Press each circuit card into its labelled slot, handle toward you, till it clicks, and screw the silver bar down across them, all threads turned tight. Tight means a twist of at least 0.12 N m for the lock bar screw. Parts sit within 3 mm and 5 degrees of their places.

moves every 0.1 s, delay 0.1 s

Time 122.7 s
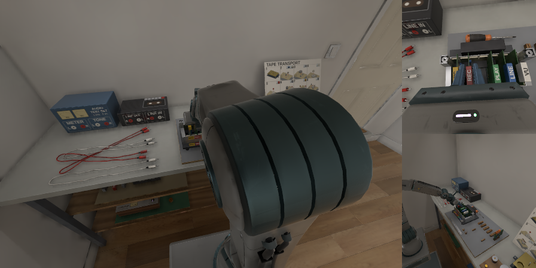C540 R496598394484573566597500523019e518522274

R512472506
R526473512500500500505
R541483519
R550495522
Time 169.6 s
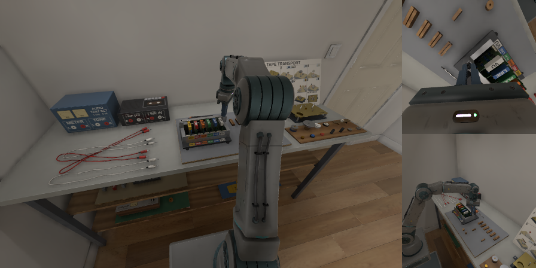C540 R533598409499600500448499414008e535533321

R502498500499553500510
R502498500500515500507
R501500499500472500500
R500501499500445499500
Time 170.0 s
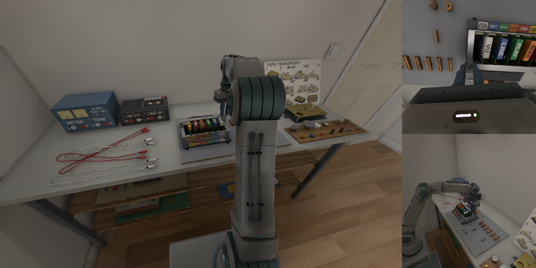C540 R533598410498600500411499454015e533533321

R500501500500439499500
R499500500501439500500
R500500500500440500500
R501500500500440500500
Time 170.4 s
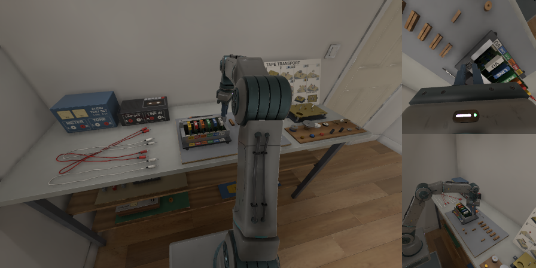C540 R533598409499600500474500404015e535533321

R500500500500440500500e512501501
R500500500500440500500
R500500500500440500500
R500500500500439500500
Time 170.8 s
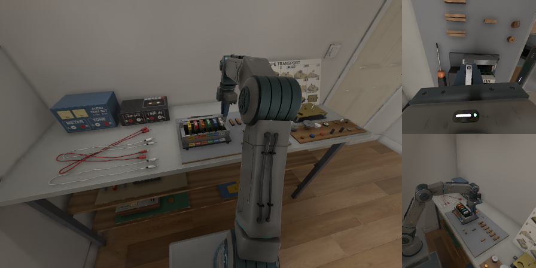C540 R533598409499600500544500410015e539533321

R500500500500439500500
R500500500501440500500
R500500500501440500500
R500500500500440500500
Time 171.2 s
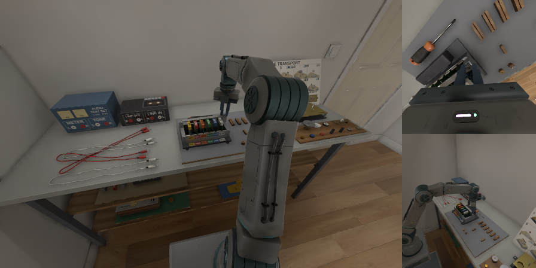C540 R533598410499600501596501473015e542533321

R500500500500440499500
R499500501500440499500e512503502
R500500500500439500500
R501500500500439500500
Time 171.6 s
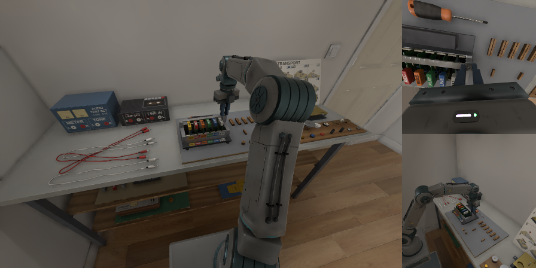C540 R533598410500600501585500553015e546534322

R500501500500440500500
R499500499500440500500
R500500500500440500500
R500500500500440500500
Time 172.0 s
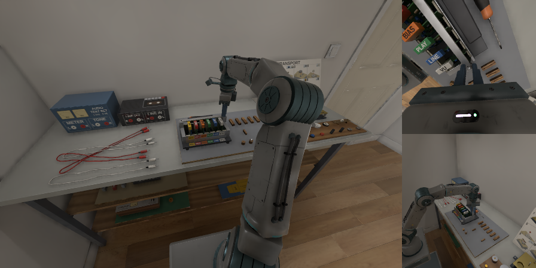C540 R533598409499600501507499600015e551536323

R500500500500440500500e515506504
R499500500500439500500
R500500500500447500485
R500500500500486500500
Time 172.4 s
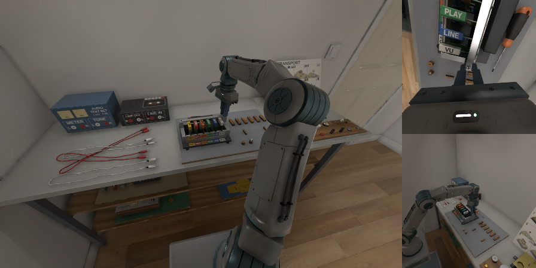C540 R533598409499600500439499579015e556537324

R500500500500529500500
R500500500500555500500
R500500500500560500500
R500500500500561500500
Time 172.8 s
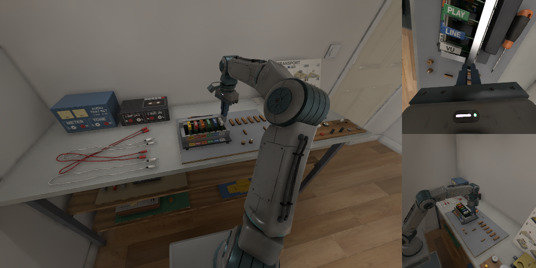C540 R533598410498600500453499588008e554537323

R500500500500561500500
R500500500500561500500
R500500501500560500500
R500500501500560500500
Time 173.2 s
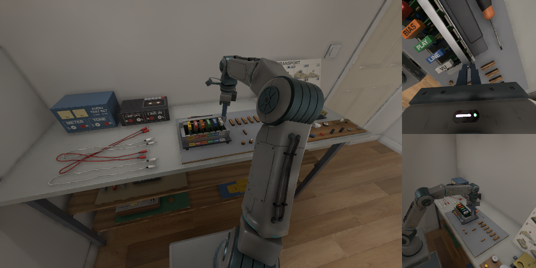C540 R533598409499600501544500590008e548534322

R501500501500560500500e492499499
R501499501500560500500
R501499501500561500500
R501499501500561500500
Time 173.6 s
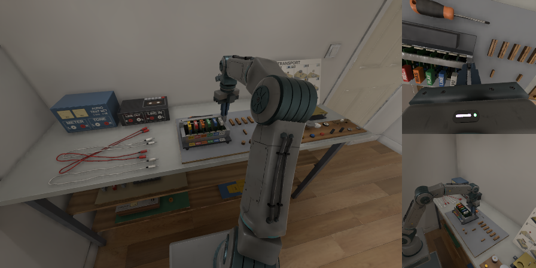C540 R533598409499600501596501529008e544534321

R501499501500561500500
R501499501500560500500
R501499501500560500500
R502499501500560499500
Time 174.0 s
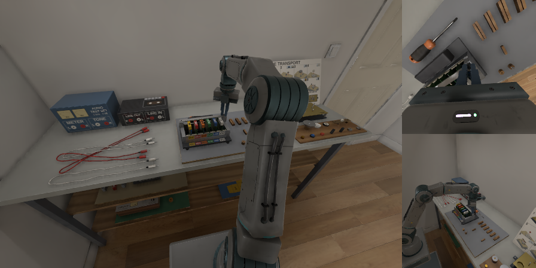C540 R533598409499600500585501448008e540533321

R502499501500561499500
R502499501500561500500
R502499500500561500500e495499500
R502499500500560500500
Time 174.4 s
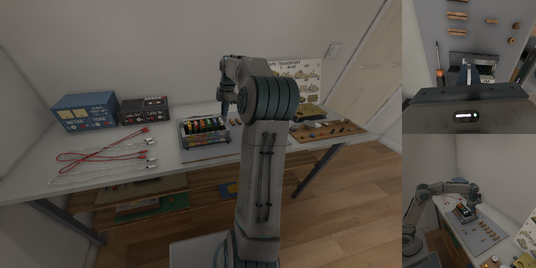C540 R533598409499600500518500402008e537533321

R502499500500560499500
R502498500500561499500
R502498500500561500500
R501498500500561500500
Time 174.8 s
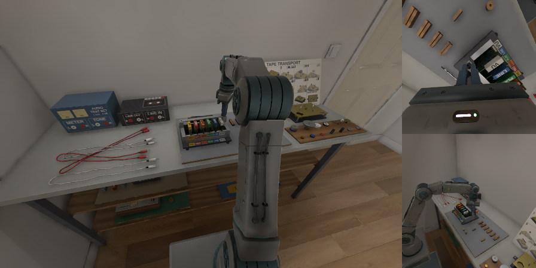C540 R533598409499600500448499414008e534533321

R501498500500557500500
R501499501500537500500
R501499501500516500500
hold
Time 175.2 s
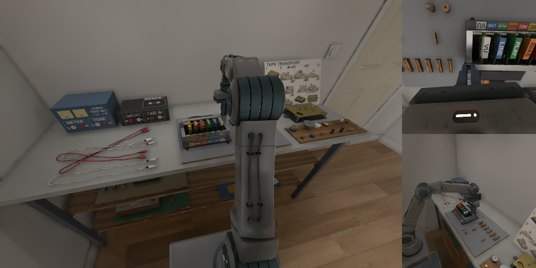C540 R533598409498600500405499470008e531533321

hold
R500500500500500500500
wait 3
R500500500500500500510
hold
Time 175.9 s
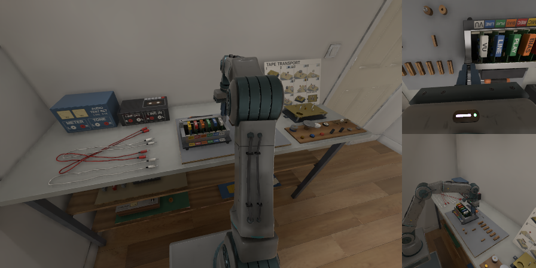C540 R532598409498600500404498473008e531533321

hold
hold
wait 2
R501494500
R503488499500498500500
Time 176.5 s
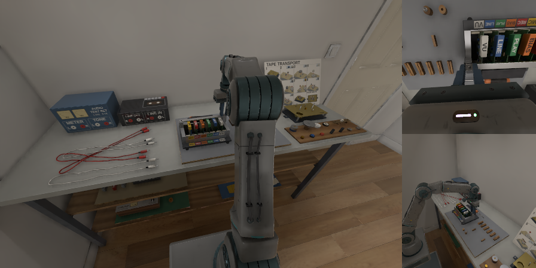C540 R532598409498600500404498473018e531533321

R510483494501489500500
R518484486501478500500
R527490478500463500500
R531497474500450499500
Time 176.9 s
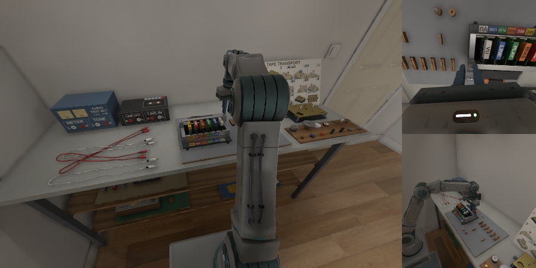C540 R536593407499600500409499460018e533531318

R534501472500443499500
R534502471500441500500
R534505471500441500500
R533510473500441500500
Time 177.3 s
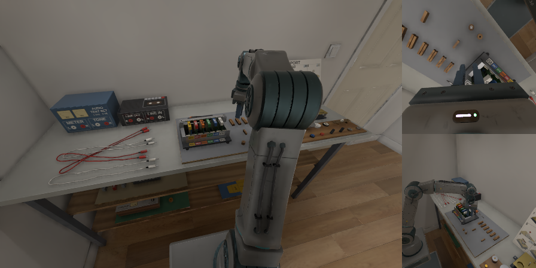C540 R549592396499600500459500409018e538527309

R530518476500441499500
R525527480500441499500
R517533486500441500500
R511534490500443500500
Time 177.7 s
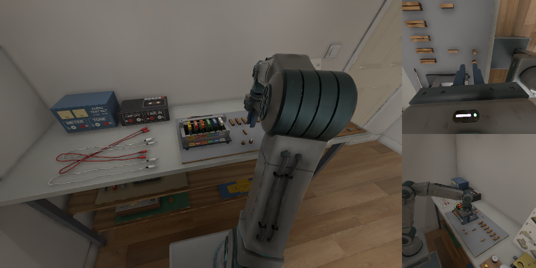C540 R562601386500600501548500412018e542525301

R506527495500453500500
R504518497500466499500
R501508499500482499500
hold
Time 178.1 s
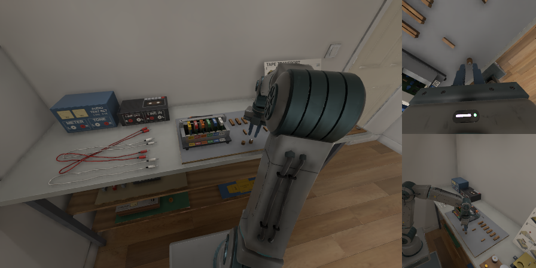C540 R565610384500600501589500454018e543525302

R500500500500499500500
hold
hold
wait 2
R500506500
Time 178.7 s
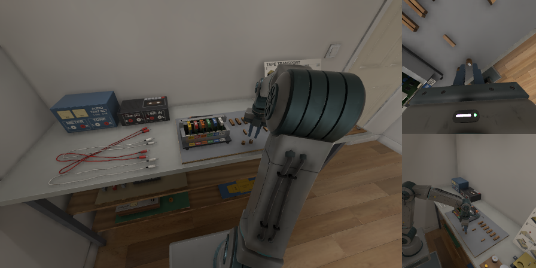C540 R565611383500600501590500456018e543525302

R500511500499500501500
R500514500
R500511500
R500507499
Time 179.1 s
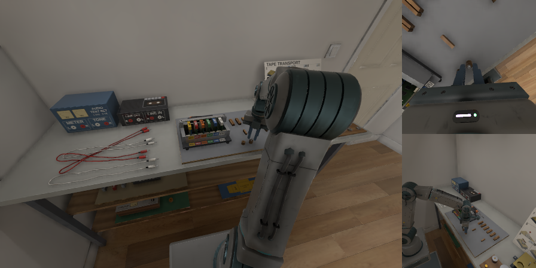C540 R565615383499600500590500456018e544525303

R500503500
hold
R500500500500500500483
hold
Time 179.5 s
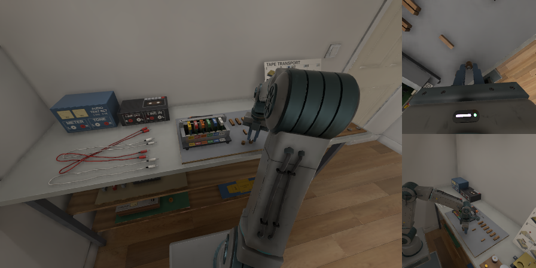C540 R565616383499600500590501456012e544526304

hold
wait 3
R500490500
R500479500500499500500
R500462500501491500500
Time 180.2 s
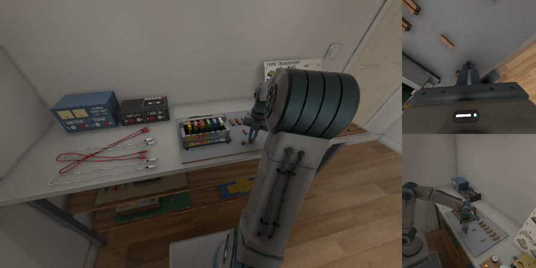C540 R565614383499600500590500456008e544525302

R498452501500480500500
R489447502500466500500
R476453504500454500500
R460469507500448500500
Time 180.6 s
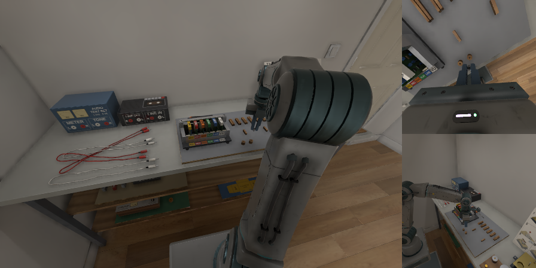C540 R562595384499600500599501488008e542524298

R448485509500446500500
R442497510500446500500
R441500510500446500500
R441501510500446500500
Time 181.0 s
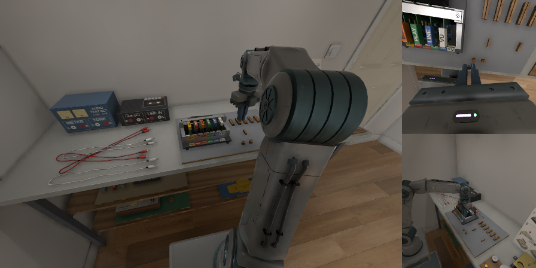C540 R542589387500600500581500559008e539524299

R441501511500446500500e496504514
R441500510500447500500e497505516
R442500510500447500500
R441500510500447501500
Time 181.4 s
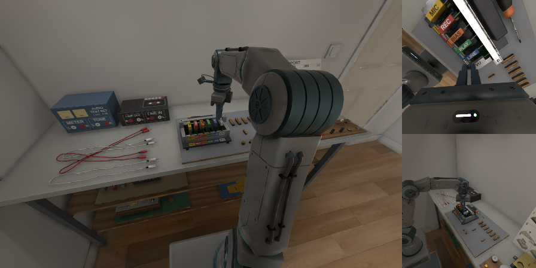C540 R518589391500600500520500598008e537526306

R440500510500446501500
R441501510500446500500
R442501510500446500500
R449503508500447501500
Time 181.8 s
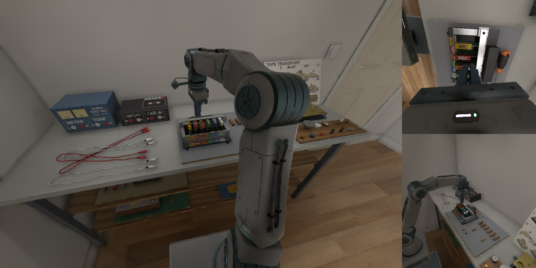C540 R497589394500600500456500590008e534529314

R459506506500449501500
R476511504501458501500
R489514502501470500500
R499511500500484500500
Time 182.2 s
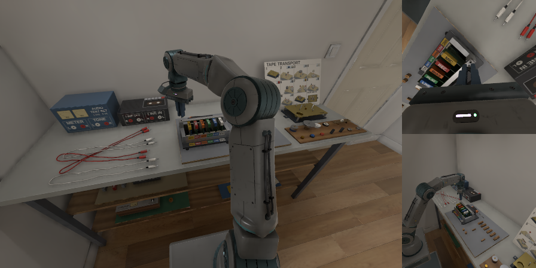C540 R480592397499600500409500541008e530535324

R500505500
hold
hold
hold
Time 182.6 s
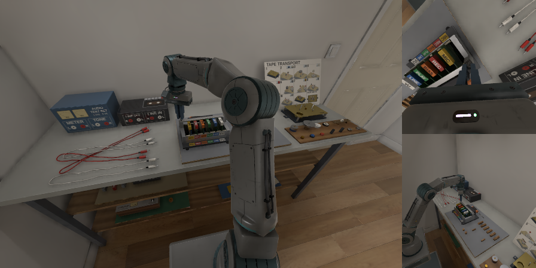C540 R480594397499600500404499528008e531535325

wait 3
R501502499
R501504499
R500506500
R500506501
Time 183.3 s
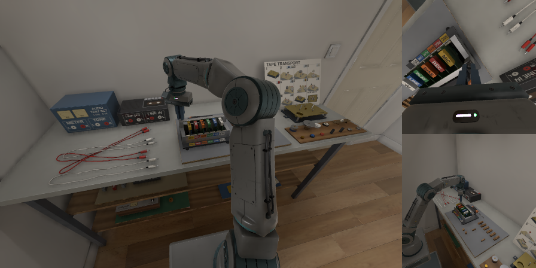C540 R480595397499600500404499528008e531535325

R500500500
hold
hold
R500500500
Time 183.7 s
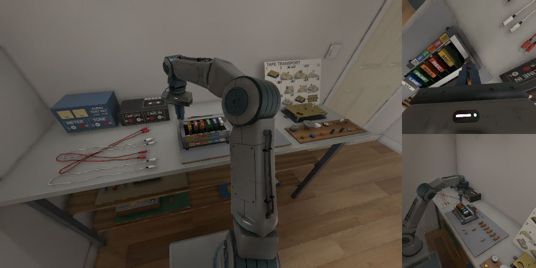C540 R480595397499600500404499528008e531535324

hold
hold
hold
R500499501500500501500
R499498502
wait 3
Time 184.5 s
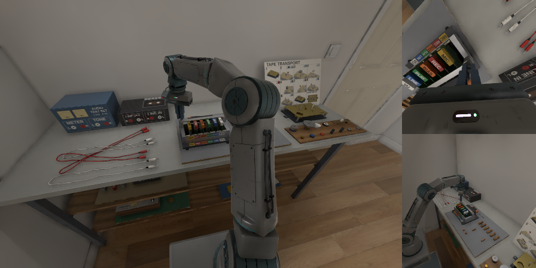C540 R480595397499600500404499528008e531535325

hold
R500502500
R501504500
R501505500
R501506500
R500500500500500500500
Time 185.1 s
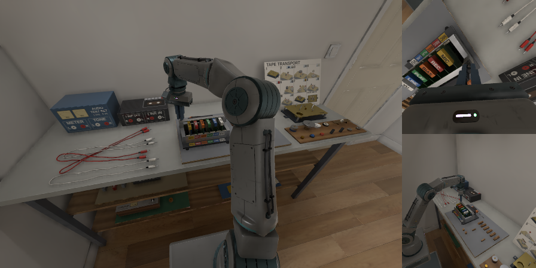C540 R479595398498600501404498528008e531535325

hold
hold
hold
hold
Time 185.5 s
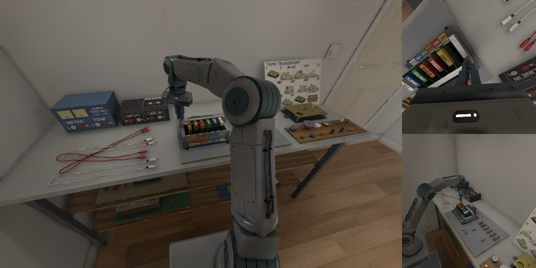C540 R479595397498600501404498528008e531535325

hold
R502499500500500499500
hold
R502499499499499499500
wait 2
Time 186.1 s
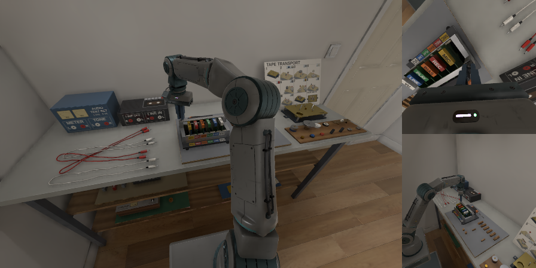C540 R480595397499600500404500527008e531535325

hold
R500500500
R500502500
R500504500
R500506500
R500506501
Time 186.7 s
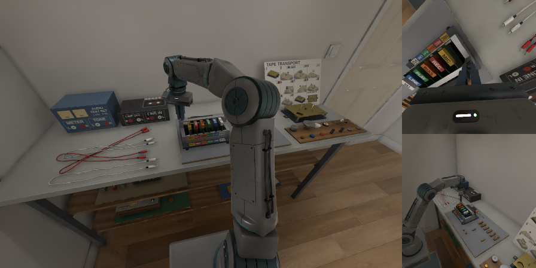C540 R480596397500600500404500527008e531536325

R500505500
R501504500
hold
hold
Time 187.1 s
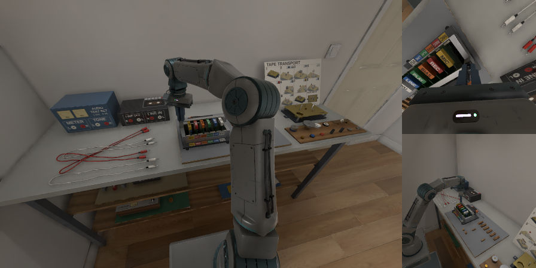C540 R480597397499600500404499527008e531536325

R501502500500523500500
R501502500500546500500
R501502500500559500500
R501501500500560500500
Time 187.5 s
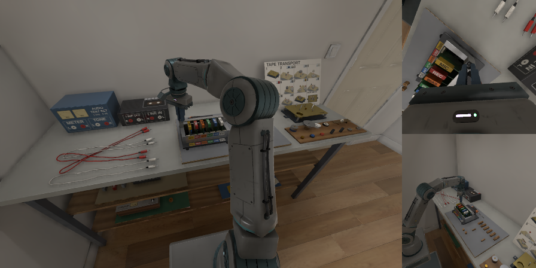C540 R480597397499600500428499569008e529535324

R501501500500560500500
R501501500499560500500
R501501500499560500500
R501501500500559500500
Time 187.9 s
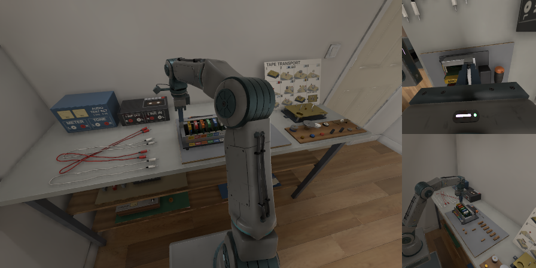C540 R480598397498600500502500600008e525534321

R501501500500559500500
R501501500499559500500
R501501500499560500500
R501501500499560500500
